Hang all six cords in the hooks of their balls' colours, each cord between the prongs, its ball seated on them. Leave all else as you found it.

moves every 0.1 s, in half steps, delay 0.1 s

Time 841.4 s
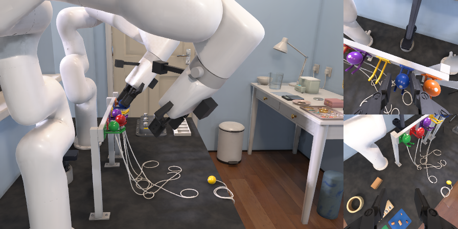C517 R500553405451579537560500580056e430494401 L462563498443578473458500591038e405494561

hold
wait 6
L502492499
L504480500
L513454500
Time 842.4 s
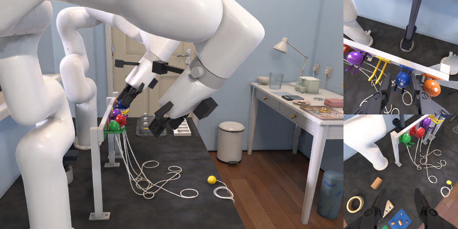C517 R500553405451579537560500580056e430494401 L462562498443578474458500591038e405494561

L525436497499496498518
L551444487501484497500
L571474478503470497500
L572498475505462496500
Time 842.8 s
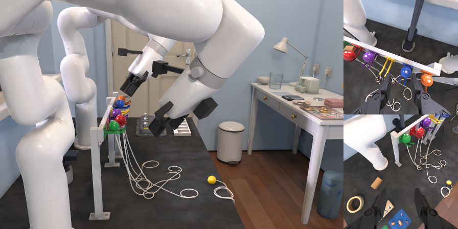C517 R500553405451579537560500580056e430494401 L467552497445579471454500589043e408494562

L562504477504460494500
L552510478503460492500
L551514481503458492500
L548516480504458494500
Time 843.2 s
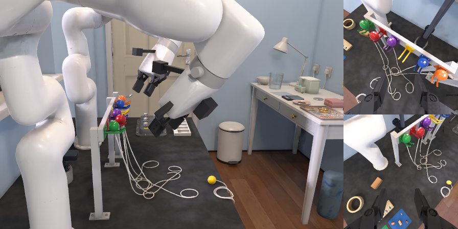C517 R500553405451579537560500580056e430494401 L480553492456581461432499574056e411494562

L549516482506458493500
L548518480506460493500
L546520480506460493500
L546524480507460495500
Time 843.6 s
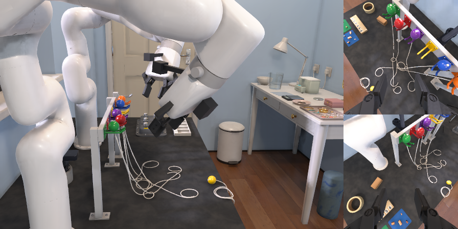C517 R500553405451579537560500580056e430494401 L491556488474585454413500549056e411494561

L547524482507460495500
L546524480506460498500
L547526482506458498500
L545528483506458498500
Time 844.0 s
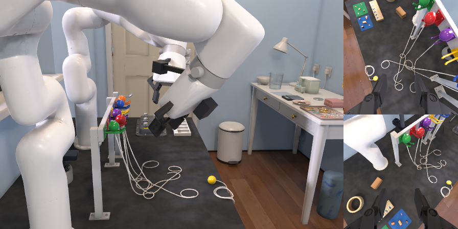C517 R500553405451579537560500580056e430494401 L499560485486587452404499527056e412494561

L542528482505458496500
L543530484503458497500
L543532484504458499500
L542534486502458499500
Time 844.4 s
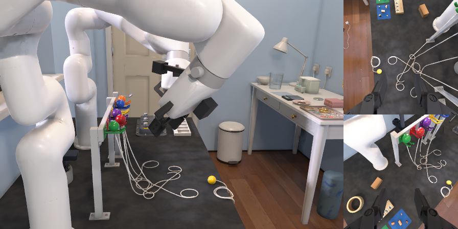C517 R500553405451579537560500580056e430494401 L508565482500588453400500499056e415494561

L537532486501460497500
L537534490501460497500
L537536490499460498500
L535538491497458499500
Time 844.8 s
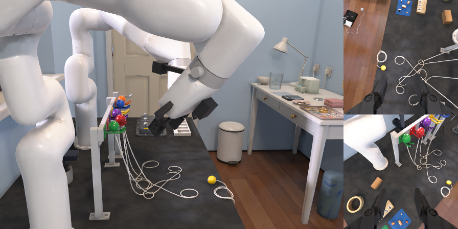C517 R500553405451579537560500580056e430494401 L516571480513589456404500472056e420495560

L533540492497458497500
L529540493499458496500
L526540495499460496500
L523536498497462497500
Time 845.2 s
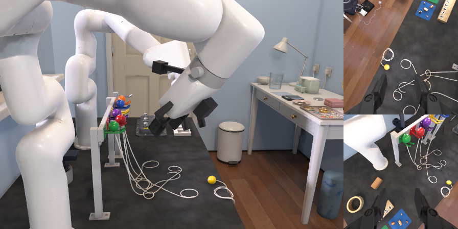C517 R500553405451579537560500580056e430494401 L523579478525588461416500446056e426497559

L519538499497466497500
L517534500496468495500
L515530499496470495500
L511530500496472495500
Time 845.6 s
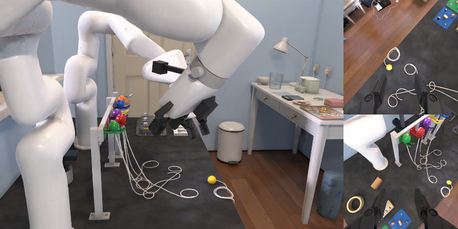C517 R500553405451579537560500580056e430494401 L528586478537587467434500425056e430498557

L510530503499474496500
L508528503499474496500
L508528503499474496500
L506528504499474496500
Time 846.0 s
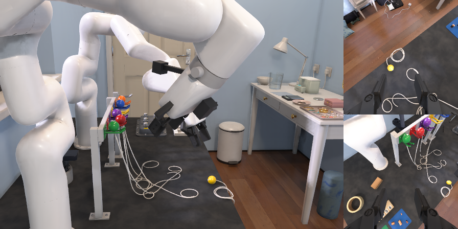C517 R500553405451579537560500580056e430494401 L530592478544585472447500415056e432499555

L506524504499474496500
L504526505499474496500
L505526507499474496500
L505528507499474496500
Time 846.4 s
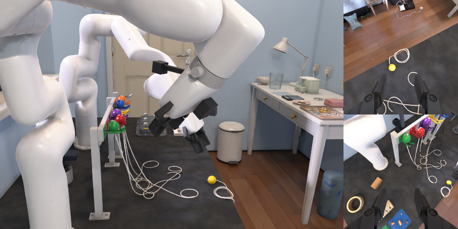C517 R500553405451579537560500580056e430494401 L531597479550584480463500407056e433501550

L503528507499472496500
L501534508499470496500
L501538508499468496500
L502544512500468496500
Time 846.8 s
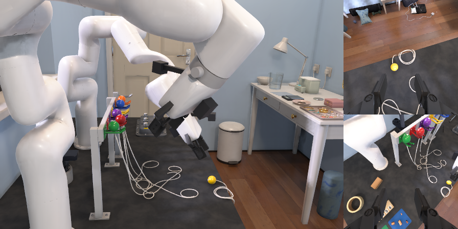C517 R500553405451579537560500580056e430494401 L531604481556582490484500401056e434503544

L503544514500470496500
L504546511500476496500
L509544512501482497500
L508530505
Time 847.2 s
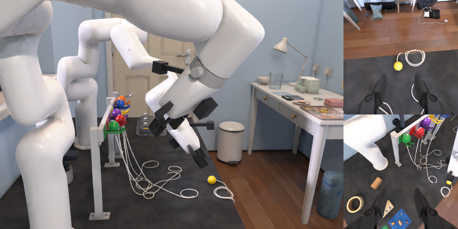C517 R500553405451579537560500580056e430494401 L533613484559581501503500400056e436507537

L505516502
L504504500
hold
hold
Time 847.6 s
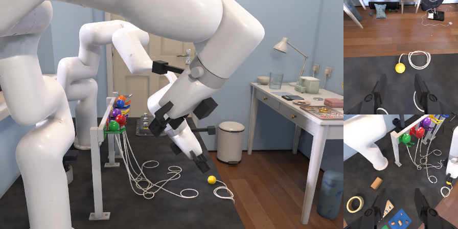C517 R500553405451579537560500580056e430494401 L534616484559581503505500400056e437508536

hold
L506510500
L515524501
L527540505
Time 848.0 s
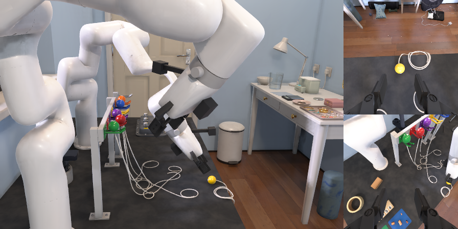C517 R500553405451579537560500580056e430494401 L534617484559581503505500400056e437508536

L534546504
L535546502
L528540500498500501466
L519524499
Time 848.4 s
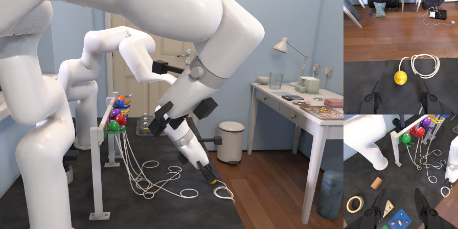C517 R500553405451579537560500580056e430494401 L540626485559581503505500400056e443514531

L510512503
hold
hold
hold
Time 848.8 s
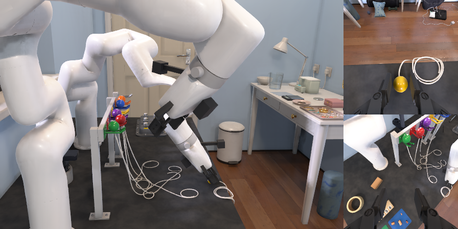C517 R500553405451579537560500580056e430494401 L542629485559581503505500400034e446517530

hold
L500502500
hold
L500502500502500499490
hold
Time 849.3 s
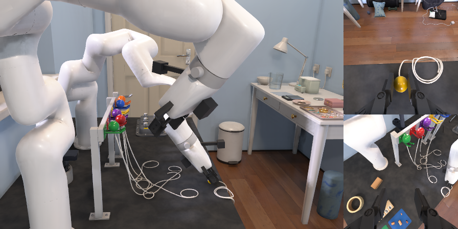C517 R500553405451579537560500580056e430494401 L542629485559581503505500400028e446517530

L500502500500500500500
hold
hold
L497494499
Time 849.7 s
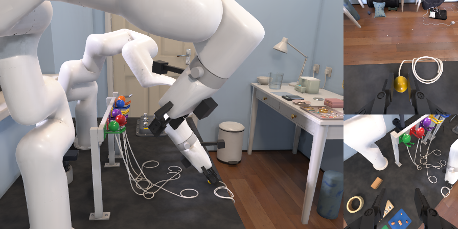C517 R500553405451579537560500580056e430494401 L542629485559581503505500400028e446517530

L496482500
L487452499
L476422498
L459406498501502502500
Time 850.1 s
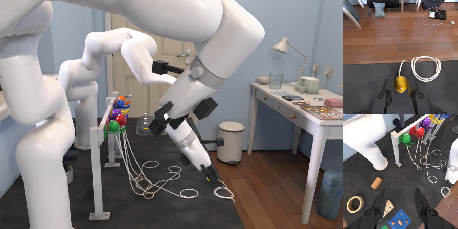C517 R500553405451579537560500580056e430494401 L541625485559581503505500400028e444515531

L445406502500504506500
L437406502500504506500
L433406504500504506500
L428408502500506506500
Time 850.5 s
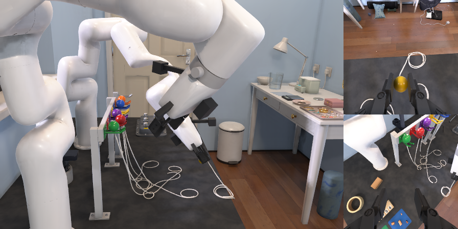C517 R500553404451579537560500580056e430494401 L530604485557582501502499400028e430501546

L429408503500506506500
L426410502501504508500
L423414501503504507500
L421414500503506507500
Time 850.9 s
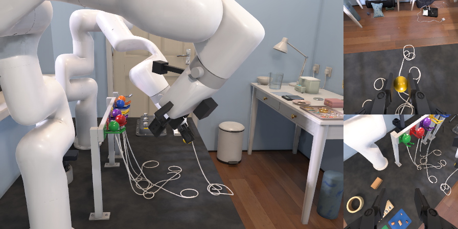C517 R500553405451579537560500580056e430494401 L515586485554584498498499400028e416495558

L419414501502506506500
L417416501500504506500
L416422499501504508500
L415432500501504508500e463504555
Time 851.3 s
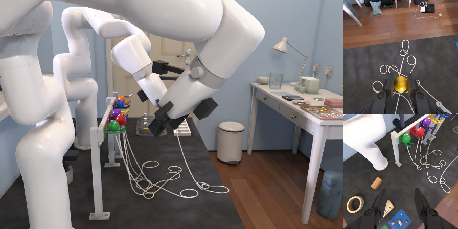C517 R500553405451579537560500580056e430494401 L499569485551586497494499400028e404494570

L418444497503504507500
L429466499
L443484496501502504500
L465498498
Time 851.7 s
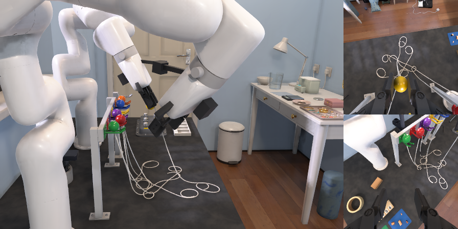C517 R500553405451579537560500580056e430494401 L485560485548588496492500400028e400495577

L482502498
L493502498
hold
hold
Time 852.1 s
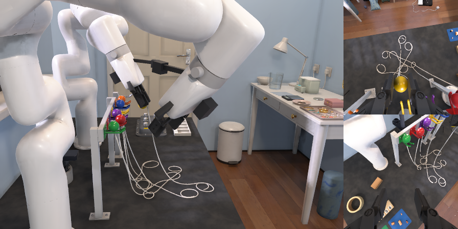C517 R500553405451579537560500580056e430494401 L480560485547588496492500400028e398495579

hold
hold
hold
hold
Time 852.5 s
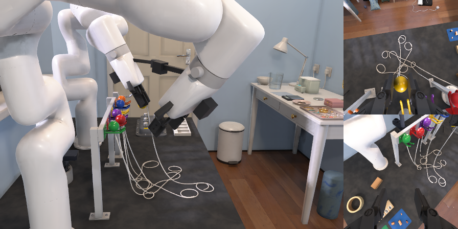C517 R500553405451579537560500580056e430494401 L480560485547588496492500400028e398495579

hold
hold
hold
hold
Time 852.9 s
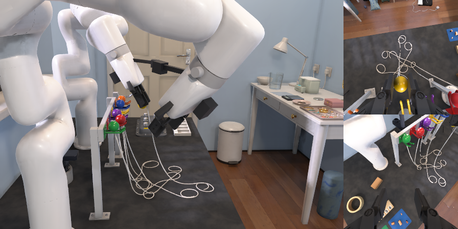C517 R500553405451579537560500580056e430494401 L480560485547588496492500400028e398495579

hold
hold
hold
hold
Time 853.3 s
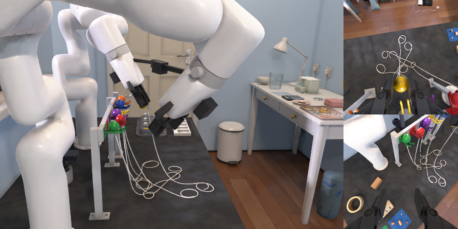C517 R500553405451579537560500580056e430494401 L480560485547588496492500400028e398495579

L498500501
L489500500
L478502498
L462502495
L454504496
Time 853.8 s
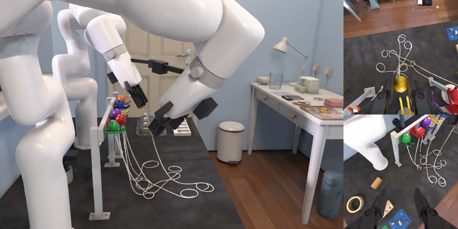C517 R500553405451579537560500580056e430494401 L477560484547588496492500400028e397495580

L447504494
L449506496
L453506494
L458508497
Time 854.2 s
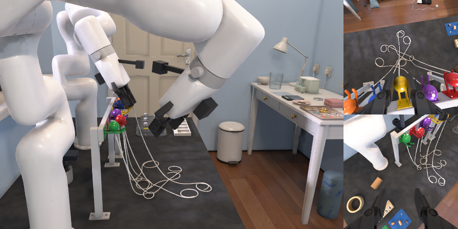C517 R500553405451579537560500580056e430494401 L468561483547588496492500400028e395496583

L467508497
L476512498
L487512500
L495506498
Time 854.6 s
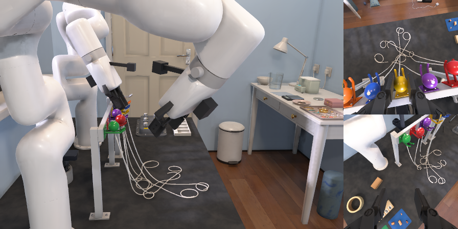C517 R500553405451579537560500580056e430494401 L462563483547588496492500400028e394497584

L499502498
hold
hold
L500502500500500500510
hold
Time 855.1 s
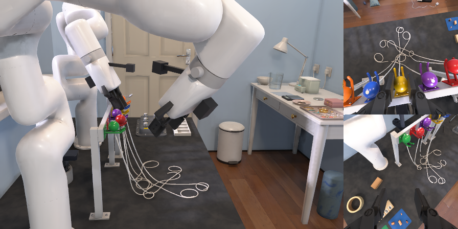C517 R500553405451579537560500580056e430494401 L461563483547588496492500400028e394497584

hold
hold
hold
hold
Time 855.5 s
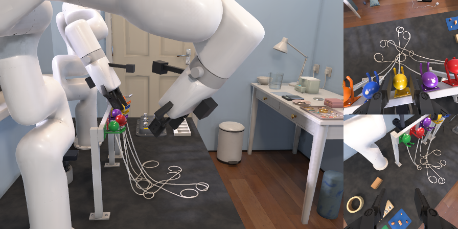C517 R500553405451579537560500580056e430494401 L461563483547588496492500400038e394497584

hold
hold
hold
hold
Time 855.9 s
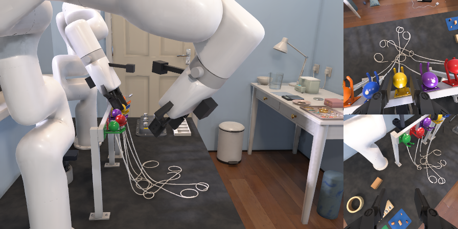C517 R500553405451579537560500580056e430494401 L461563483547588496492500400038e394497584

hold
L502492499
L502482499
L506456500e507500506
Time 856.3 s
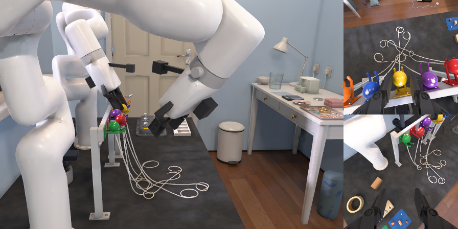C517 R500553405451579537560500580056e430494401 L461563483547588496492500400038e394497584

L514436503500500500540
L539426502500500500540
L562436505500500500540
L580452508500498500540
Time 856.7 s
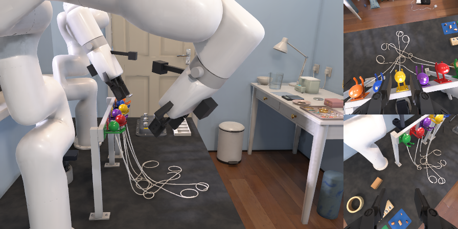C517 R500553405451579537560500580056e430494401 L466550483547588496491500400042e395496583

L577460507500500500540
L567474507500500500535
L551480504500500500500
L530490501
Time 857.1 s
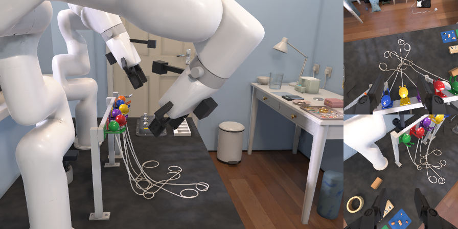C517 R500553405451579537560500580056e430494401 L479544485547588496492500400071e398495580

L515494501
L504498500
hold
hold
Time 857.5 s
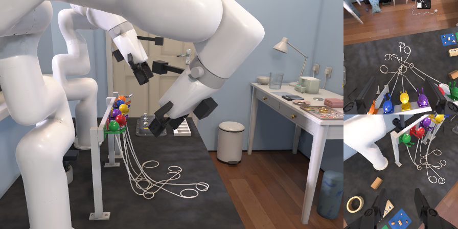C517 R500553405451579537560500580056e430494401 L484542485547588496492500400088e399495578

hold
hold
hold
hold
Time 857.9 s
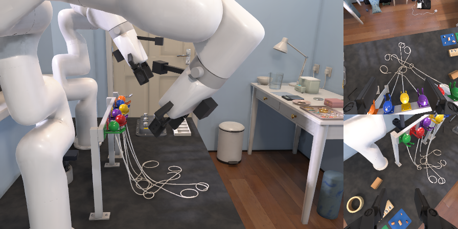C517 R500553405451579537560500580056e430494401 L484542485547588496492500400088e399495578

hold
hold
hold
hold
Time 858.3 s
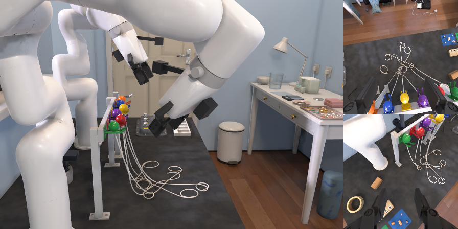C517 R500553405451579537560500580056e430494401 L484542485547588496492500400088e399495578

done
